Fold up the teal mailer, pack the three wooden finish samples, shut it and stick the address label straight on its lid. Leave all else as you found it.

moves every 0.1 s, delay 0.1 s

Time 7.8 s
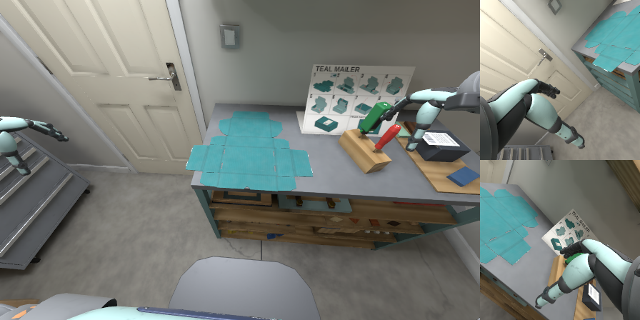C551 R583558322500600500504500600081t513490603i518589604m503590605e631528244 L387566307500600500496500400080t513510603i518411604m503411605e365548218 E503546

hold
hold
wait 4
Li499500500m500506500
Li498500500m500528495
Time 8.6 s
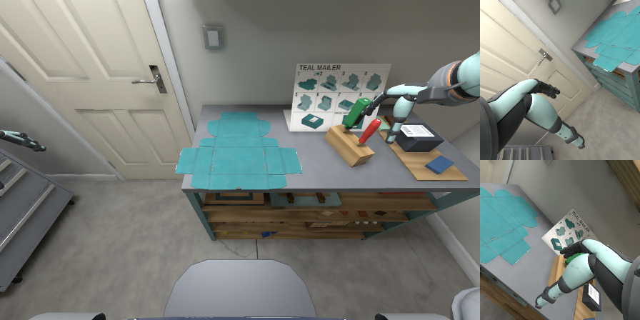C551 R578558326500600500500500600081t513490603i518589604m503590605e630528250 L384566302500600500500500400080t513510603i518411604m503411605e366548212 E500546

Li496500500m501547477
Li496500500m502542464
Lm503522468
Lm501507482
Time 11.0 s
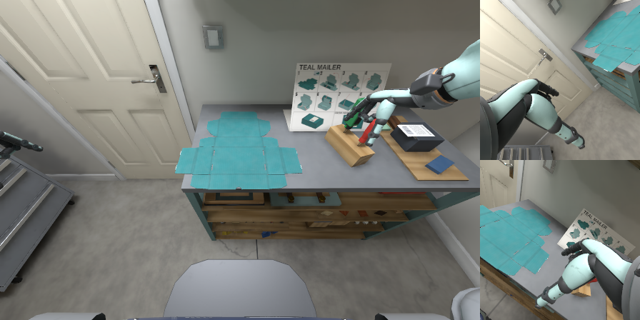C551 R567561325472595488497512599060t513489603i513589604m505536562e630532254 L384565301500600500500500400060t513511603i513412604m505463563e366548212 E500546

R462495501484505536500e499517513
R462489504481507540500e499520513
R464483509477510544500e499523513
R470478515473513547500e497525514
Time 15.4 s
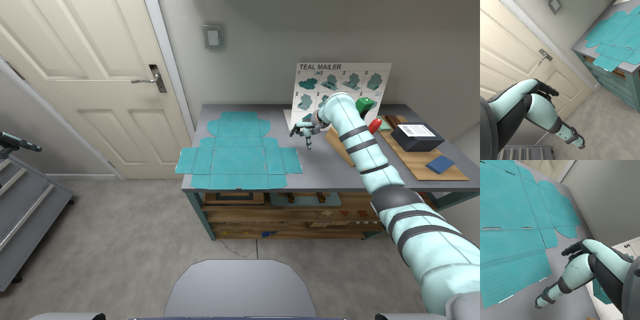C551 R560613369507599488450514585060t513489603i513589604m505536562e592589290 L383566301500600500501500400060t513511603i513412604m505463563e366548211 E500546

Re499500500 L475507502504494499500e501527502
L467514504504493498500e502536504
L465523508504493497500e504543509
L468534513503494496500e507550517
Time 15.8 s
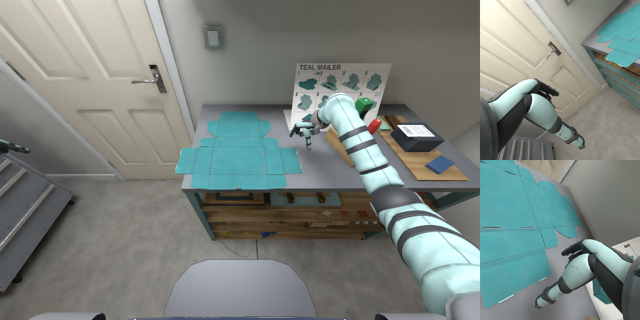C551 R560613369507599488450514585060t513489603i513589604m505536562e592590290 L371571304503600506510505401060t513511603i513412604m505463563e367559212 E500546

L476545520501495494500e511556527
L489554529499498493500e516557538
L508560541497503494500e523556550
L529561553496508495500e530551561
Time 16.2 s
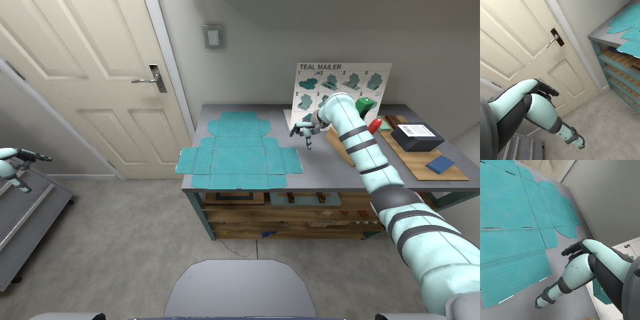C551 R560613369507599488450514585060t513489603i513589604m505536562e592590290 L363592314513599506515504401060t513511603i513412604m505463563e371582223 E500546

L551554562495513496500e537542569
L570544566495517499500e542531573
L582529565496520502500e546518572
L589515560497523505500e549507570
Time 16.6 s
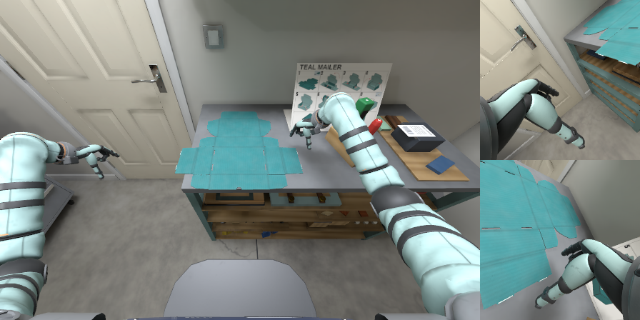C551 R560613369507599488450514585060t513489603i513589604m505536562e592589290 L386615341518598493493495400060t513511603i513412604m505463563e386600252 E500546

L590502552498523508500e549498563
L584494542500521510500e545492553
L571488531501518510500e539489542
L556487521502515508500e532489531
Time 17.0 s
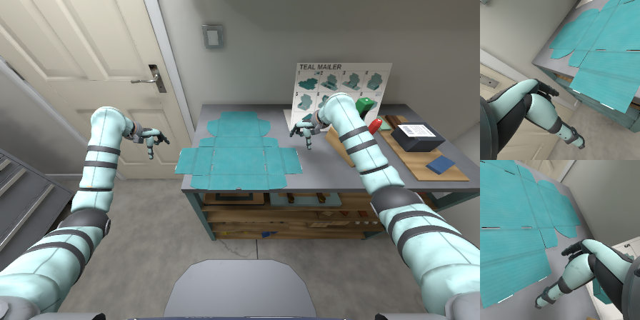C551 R559613369507599488450514585060t513489603i513589604m505536562e592590289 L422617362503599486462488408060t513511603i513412604m505463563e406600279 E500546

L539489513502511506500e523491521
L521492506501506503500e513494511
L507495501501502501500
L501498499
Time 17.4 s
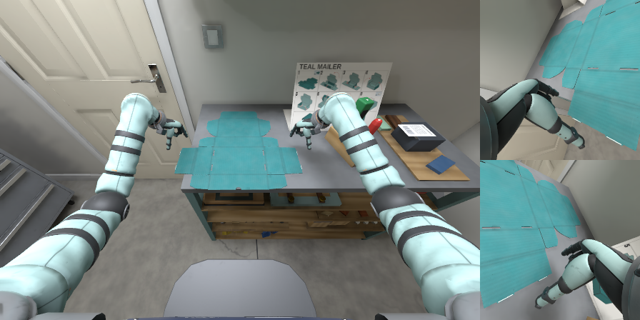C551 R559613368507599488450514585060t513489603i513589604m505536562e592590289 L436613368493599487451486414060t513511603i513412604m505463563e416596288 E500546

hold
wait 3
L499498498
L499497497
hold
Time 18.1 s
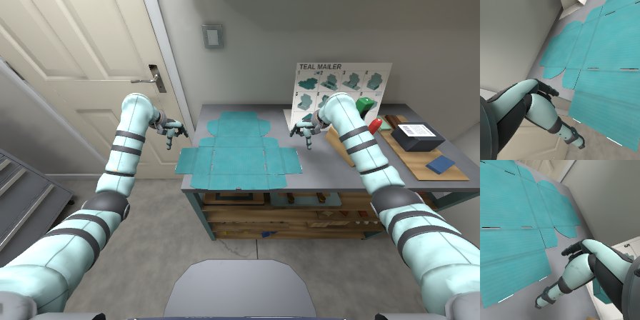C551 R559613368507599488450514585060t513489603i513589604m505536562e592590289 L436613368493599488451486414060t513511603i513412604m505463563e416596288 E500546

hold
hold
R498504502t500505501i500491499 L503504502t500495501i500506501
R495510506t500509500i500485492 L505510506t500491500i500511495
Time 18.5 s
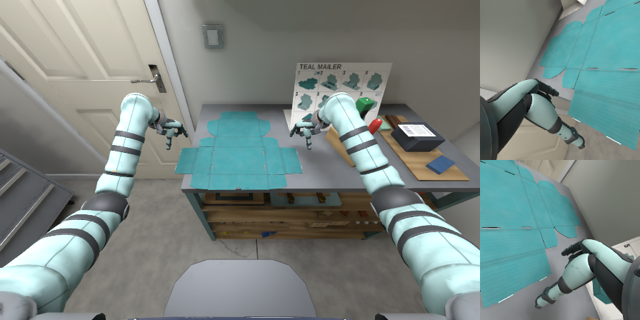C551 R559613369507599488450514585060t513490603i513588604m505536562e592590289 L436613368493599488451486414060t513510603i513413604m505463563e416596288 E500546

R494513508t500511495i500485489 L506512508t500489495i500512491
R494513508t500513488i500496494 L506512508t500487489i500509488
R494512507t500508493i500500499 L506512507t500489495i500502500m500500499
R494512506t500508500i501492497m500500499 L506512507t501485496i501511499m500500498
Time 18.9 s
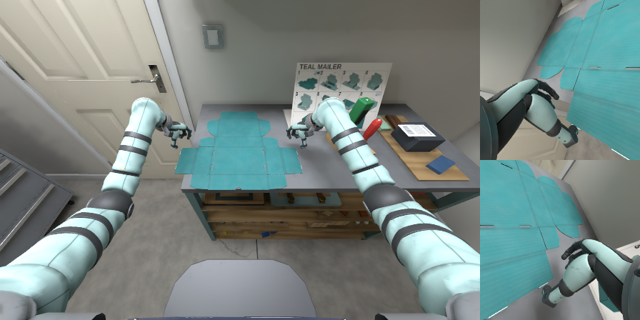C551 R557620372507599488450514585036t513505597i513573596m505536562e588590291 L439619371493599488451486414036t513495597i513428596m505463563e418596289 E500546

R495512507t500499500i500498497m500501500 L506512507t500499496i500501496m500501500
R495511507t500503498i500498500 L505511506t500493498i501508497m500500499
R497506503t501512495i501492500m500500498 L503506503t501485496i502515496m500500498
R498501500t500500497i500501500m500500501 L501501500t500503500i500498499m500500501
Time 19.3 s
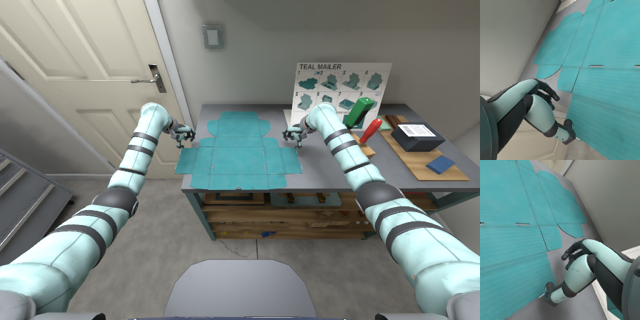C551 R555625376507599488450514585031t513509595i513569594m505537562e584590293 L441625375493599487451486414024t513486594i514435595m505464561e421595291 E500546

Rt500502501i500496498m500500499 Lt500497497i500502496m500500499
R500498498t499495498i499504497m500500501 Lt498510497i498490497m500500502
Rt500495498i500505499 Lt500509499i499491500
Lt500509500
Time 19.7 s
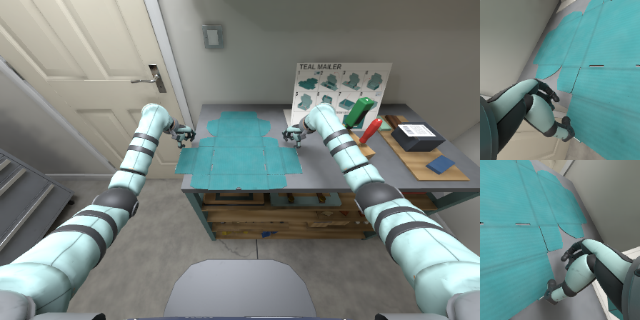C551 R554626376507599488450514585028t513511593i513566592m505537562e584591293 L441625375493599488451486414024t513486592i513435592m505464562e421595291 E500546

Ri500503501
R500499499 L500499499
R500507499 L500507499
R499517498 L500517498
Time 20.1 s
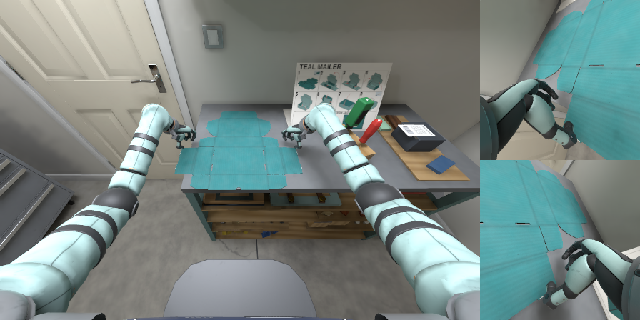C551 R555626376507599488450514585034t513507592i513571593m505537562e584591293 L441626375493599488451486414033t513492592i513429593m505464563e421595291 E500546

R499517498 L500518498
R500513498 L499513498
R500508494 L499507494
R500504489 L500503490
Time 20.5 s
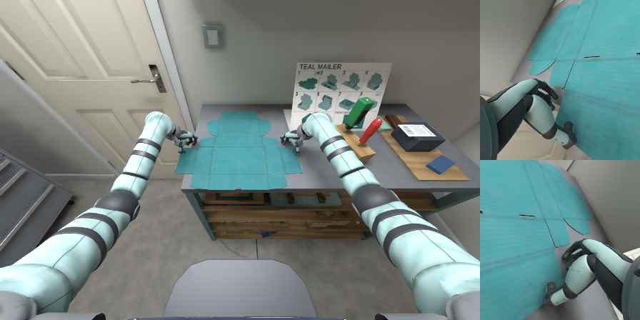C551 R554634375507599488450514585034t513507592i513571593m505537562e583593291 L441634374493599488451486414033t513492592i513429593m505464563e422597289 E500546

R500500485 L500500485
R500499483t500499502i500502502 L500499483t500498499i500502498
R499490491t500498503i500502504 L501492491500501499500t500497500i500502500
R496481500i500502503 L501483501500503499500t500494499i500506499m500500498
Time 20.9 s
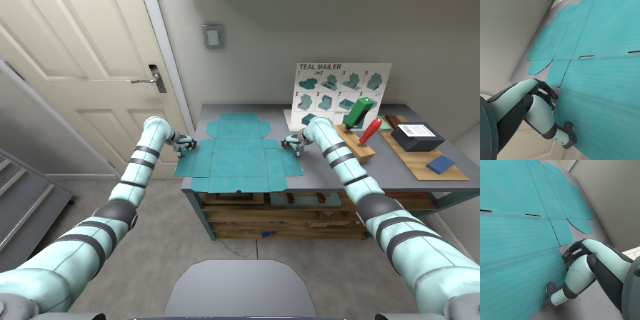C551 R554634370507599488450514586035t513507593i513573594m505537562e586596287 L441634369493599488451486414032t513491592i513430592m505464563e420602285 E500546

R486482506500500502500 L504484507503508499500t500494499i501506499
R475489507501501503500i500499500 L508490509506515497500t500495499m500500497
R468494506502501503500 L510494509508520496500t500500499i500500499m500500501
R465496505503501503500 L511495510509522496500
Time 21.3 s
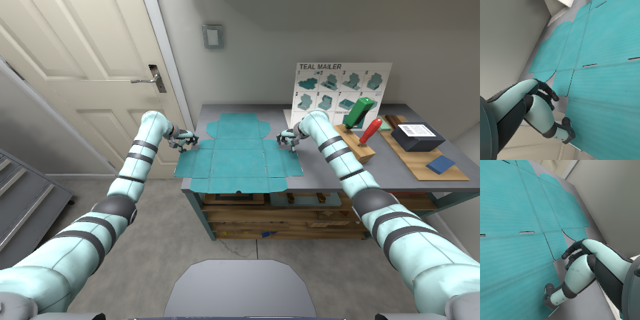C551 R546628373504599489450511586037t513505595i513573596m505537562e583594290 L444629373495600495437493423023t513485591i514436591m505463560e420599287 E500546

R463497506503501503500 L512495510509522496500
R463498506503501504500 L512496510509523495500
R463499506503501504500 L512497510509523495500
R464498506503501504500 L512496510509523496500
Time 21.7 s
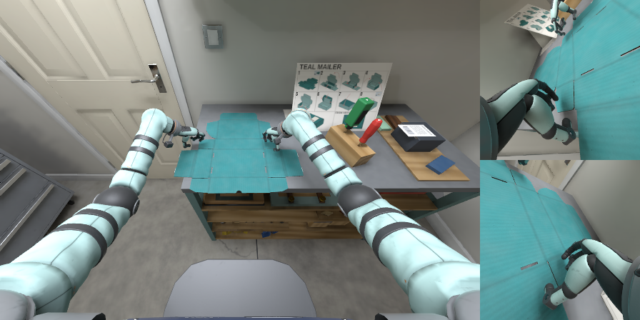C551 R530628376499600493451506587037t513505595i513573596m505537562e574594293 L449628378503600509414507449025t513487590i513434591m505464562e422595292 E500546

R464498506502501504500 L511496510509522496500
R465498505502501503500 L511496510509521496500
R478498503502501502500 L508497505506514498500
R493498500
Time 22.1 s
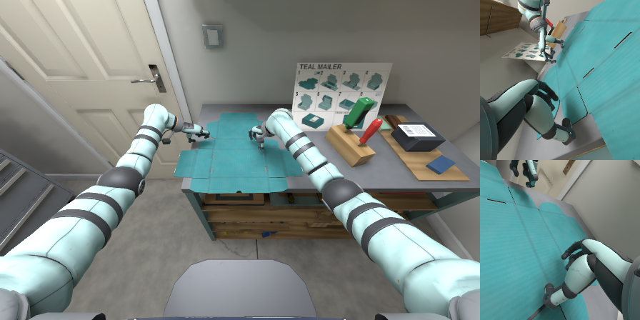C551 R515628379494600496452501588037t513505595i513573596m505537562e564593296 L454627383513597519404517480026t513487590i513434591m505463562e427585300 E500546

hold
L500497497500500500500
hold
hold
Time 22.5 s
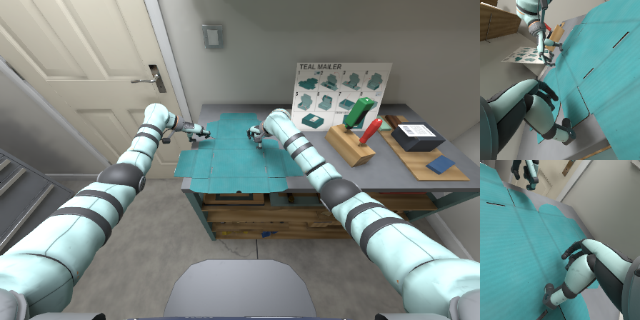C551 R514628379494600496453500588037t513505595i513573596m505537562e563593296 L454627384514597520403518482026t513487590i513434591m505463562e428583301 E500546

R499506500500499500500 L499503498
R498513501 L498506498500499500500
R499513500 L499504498
R500510499
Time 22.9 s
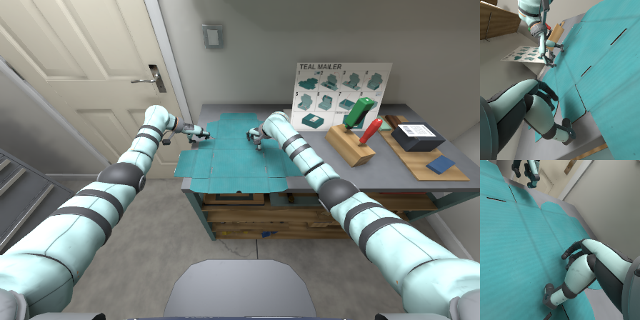C551 R513632380494600496452500588037t513505595i513573596m505537562e562593296 L454629384514597520403518481026t513487590i513434591m505463562e428582301 E500546

R500508498
R500507498
hold
hold
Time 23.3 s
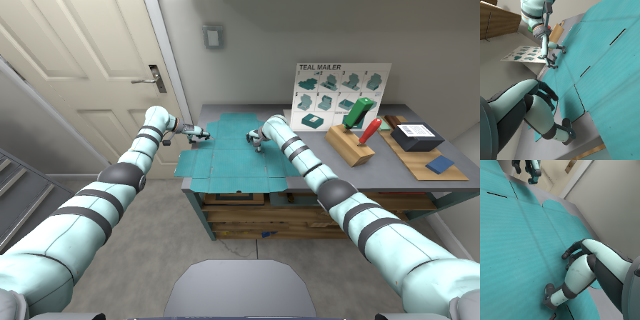C551 R513634380494600497452500588037t513506594i512573595m505537562e561593297 L454629384514597520403518481026t513487590i513434591m505463562e428582302 E500546

hold
Ri501500500
Ri501500500
L500499500
Rt499500501
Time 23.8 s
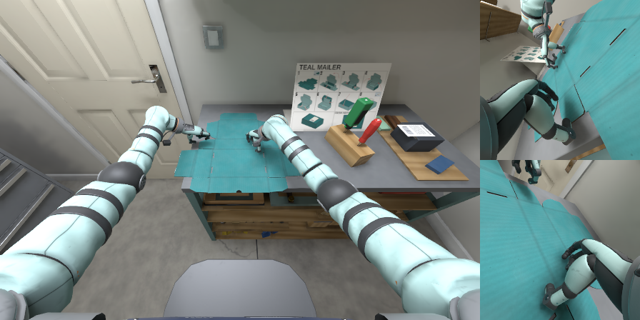C551 R513634381494600496452500588037t513505594i513573595m505537562e561593297 L454629384514597520403518481026t513487590i513434591m505463562e428582302 E500546

L500499500
hold
Ri500499501
hold
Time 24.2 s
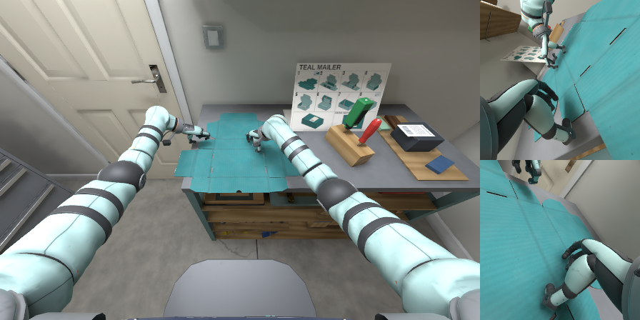C551 R513634381494600496452501588037t513505594i513573595m505537562e561593297 L454629384514597520403518481026t513487590i513434591m505463562e428581303 E500546

L500502500
L500507500
Ri501499501 L501510500
Rt500501502 L501511500
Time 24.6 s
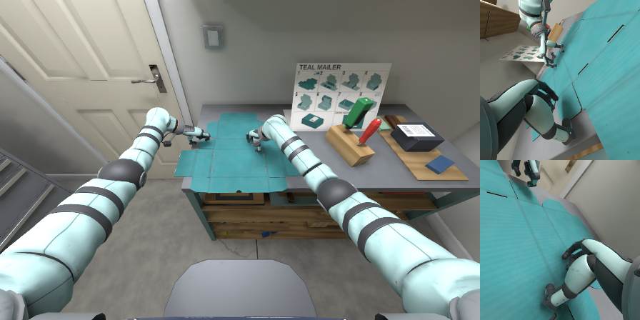C551 R513634381494600496452500588037t513505594i512573595m505537562e561593297 L454632385514597520403518481026t513487590i513434591m505463562e429580303 E500546

Ri501500502 L503508499
R500506499 L506502499
L507500499
L508499499t501500500
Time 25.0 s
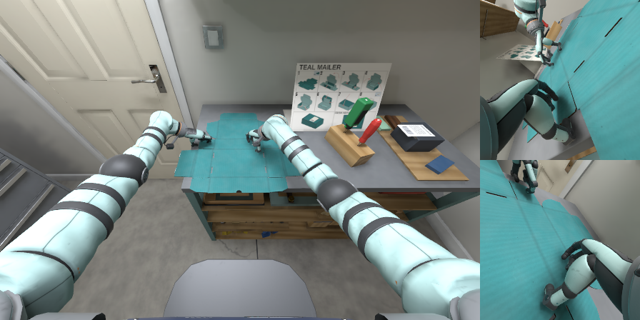C551 R513634381494600497452500588037t513505595i513572596m505537562e561593297 L456635385514597520403518481026t513487590i513434591m505464562e431578305 E500546

L506496499
L505491499501501500500
Rt500502501 L506485499t502498500
L508482499501501499500t502497499
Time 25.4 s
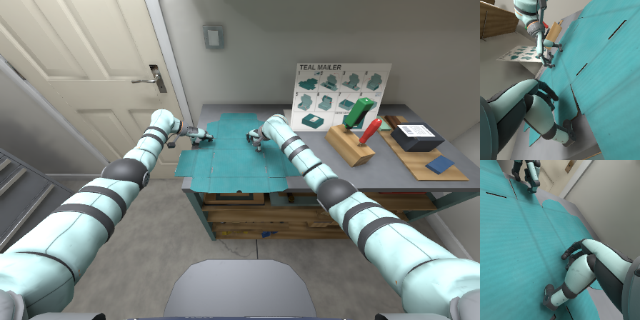C551 R513634381494600496452500588037t512504595i513572596m505537562e561593297 L457632385513597521403517482028t513489591i513434591m505464562e431580304 E500546

Rt500503501i501502500 L512480499501501499500t502496499
L517478499502502499500t502495498
L524478499502502498500t502494498
L533482499502502498500
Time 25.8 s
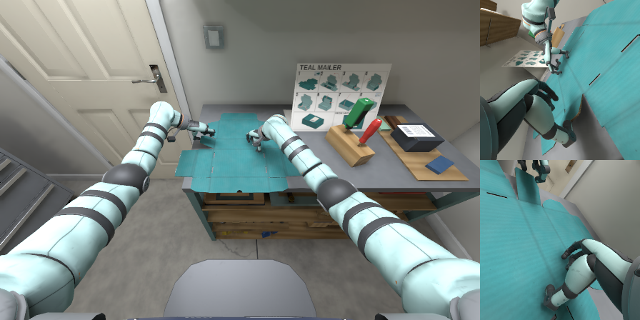C551 R514634381494600496452500588037t511505595i513573595m505537562e562593298 L461623385515596523403518485028t513489591i513434591m505464562e431583302 E500546

Rt502503501 L540491499502503498500t503494498
L544503500502503497500
Rt503502501 L541515500502503497500t504499500
Ri499499501 L535523500502503498500t504504502
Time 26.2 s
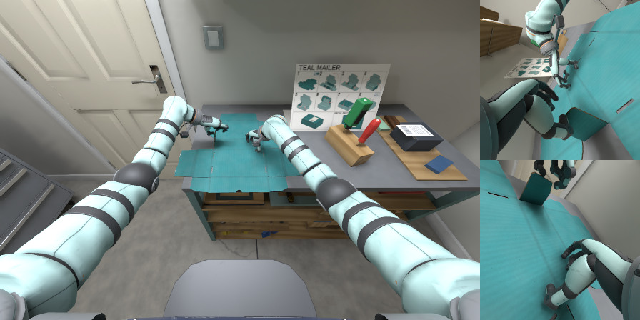C551 R513634381494600496452500588037t512506594i514574595m505537562e560592298 L479621385518595525403521490021t515482588i513434591m505463562e438584303 E500546

L528520500503503498500t502503502
L519521499503502498500t500503501
L512520499502501498500t499503501
Rt502503501i498500500 L507516499502501499500
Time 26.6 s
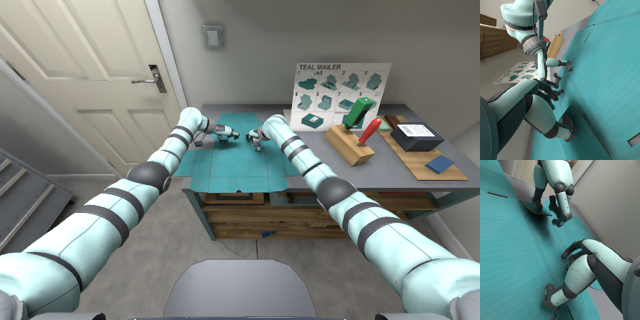C551 R513634381494600496451500587037t512505594i514574596m505537562e561593298 L488629385521594528403524494024t516485590i513434591m505463562e444582303 E500546

L502504499t498502501
L495487500498499501500
Rt502503501 L488475501496496502500
Ri499499501 L482470500495493503500t499500500
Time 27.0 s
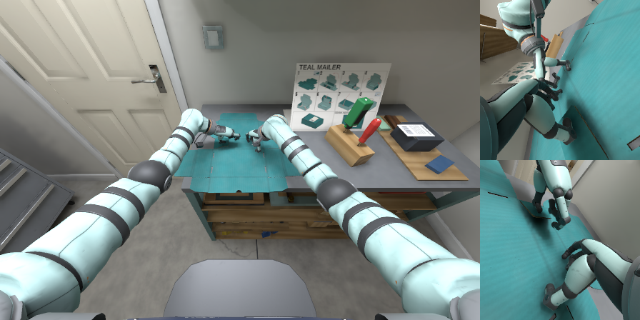C551 R513634381494600496451500587037t513505594i513573595m505537562e561592297 L486626385520594527403522492026t514487591i513434591m505463562e443583303 E500546

L482469498493488504500
L488469493490483504500
L495477492491485503500
R501506499 L499489495496492502500
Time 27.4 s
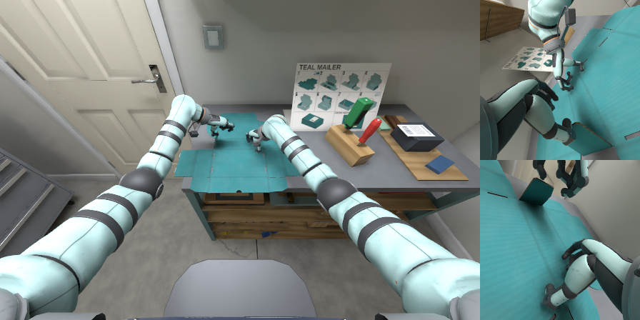C551 R513634381494600496451500587037t512505594i512573595m505537562e561593297 L481615382510598519405515472026t513487591i513434591m505463562e438587301 E500546

hold
hold
Rt502504501
hold
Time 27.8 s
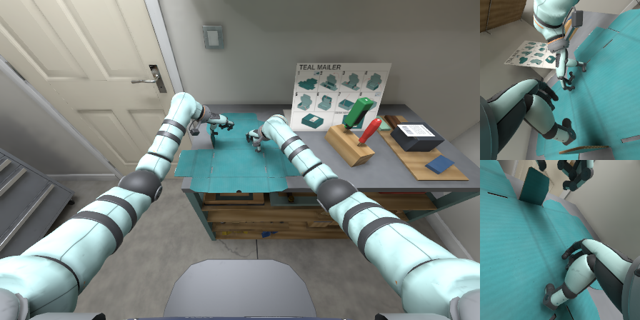C551 R513634381494600497451500587037t513505594i512573595m505537562e561593297 L481614382508598518406514468026t513487591i513434591m505463562e437588300 E500546

hold
Rt503504501 L500500501
hold
hold
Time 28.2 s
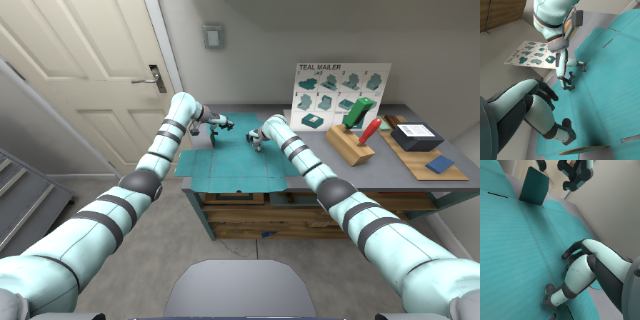C551 R513634381494600497451500587037t513505594i512573595m505537562e561593297 L481614382508598518406514468026t513487591i513434591m505463562e437588300 E500546

hold
R505498499t501506497i500495496 L504504498495489501500t500505501i500494503e497501499
R510491499500500500500 L508509496490478502500t499507504i499493505e498505497
R511484499501499500500t499503497i501496497 L509509495489474502500
R513482498502497500500t499502498i500497499 L508509494490475502500t500503502e503504498
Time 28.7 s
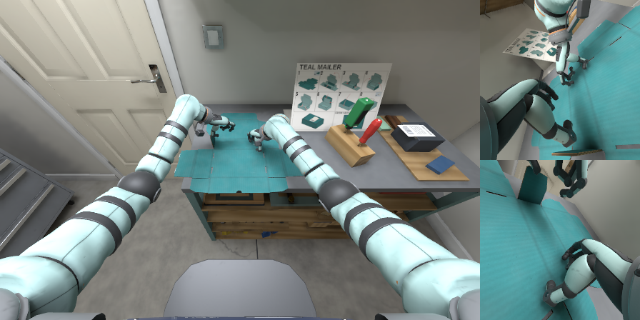C551 R515633380494600496451500587030t514510592i513569592m505537562e563593296 L482616380504599511413509452032t513491592i513429594m505463562e437589299 E500546

R515485499503491500500t500506498i501497499 L505509494493479501500e499500499
R518491501505485500500t501514497i502489497m500500498 L501510496495484500500
R520496503507478501500t500503499i500497499m500499500 L497511499496487499500
R523501503509474500500t500496501i500502501m500500501 L496512500498489498500
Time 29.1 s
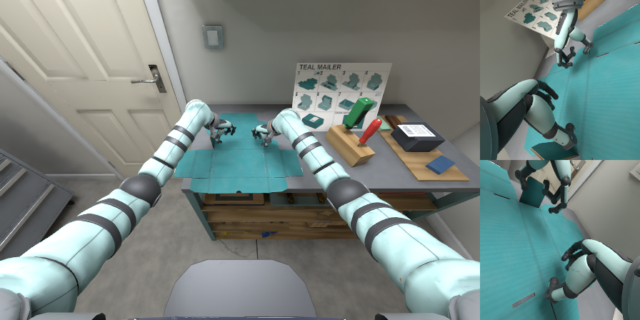C551 R521627381494600501440496580020t514517590i514563590m505537562e568592296 L484621379501600500433501426036t513494594i512427596m505463562e437591298 E500546

R524500504510473500500 L496511501499491498500
R524500503510473500500 L496511500499491498500
R524500503509473500500 L495511499499491498500
R523501503509473500500 L495511499499492498500
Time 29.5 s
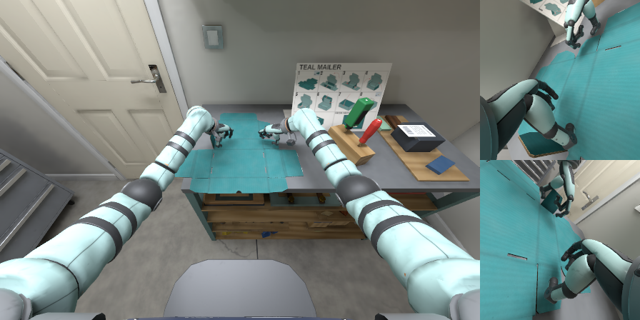C551 R532628383491599512414486549024t514514591i514565591m505537562e572589297 L482627379504600498445500417036t513494594i512427596m505463562e437593296 E500546

R518502502508479500500 L496511500499493499500
R511503501505486499500i499500500 L497512500500495500500e498500501
R506504499503493499500 L498513499500498500500e495498502
R501504497501498499500 L498512499e498498502
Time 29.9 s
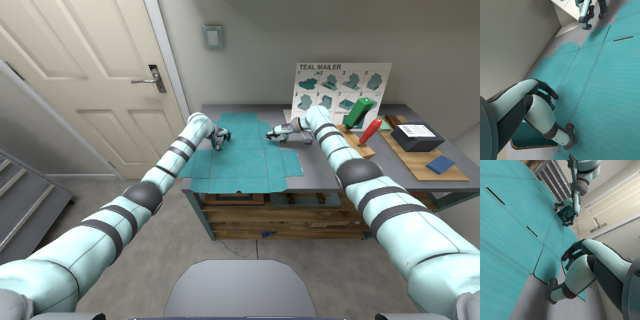C551 R540630385485597519403482516025t514513591i513565591m505537562e568577304 L481633380506600497454500411036t513494594i512427596m505463562e435595294 E500546

R500502496 L499507498
Lt500500501
Li501500500
hold
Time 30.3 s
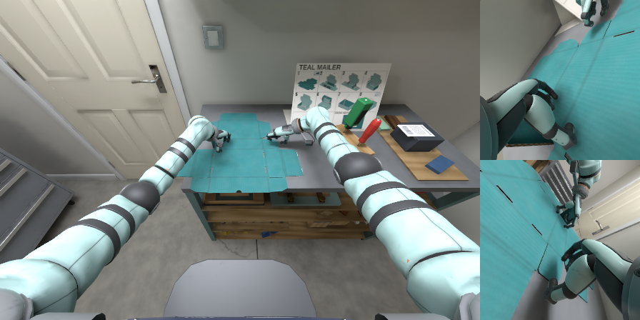C551 R540631386486597520403483515025t514513591i513565591m505537562e568576306 L481634381506600498454501411036t513494594i512426595m505463562e435594296 E500546

Lt500501502i501500501
R499499499
R499503500e489483508
R499505499e484473511 Li501500501
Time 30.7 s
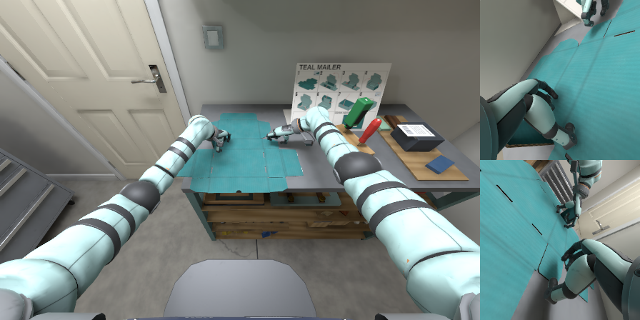C551 R540631386486597520403483516025t514513591i513565591m505537562e568576306 L481634381506600497454500411036t513494594i513427595m505463562e435594296 E500546

R499503497e490482507 Lt500502502
Lt499502502
L500506498
Li500500501
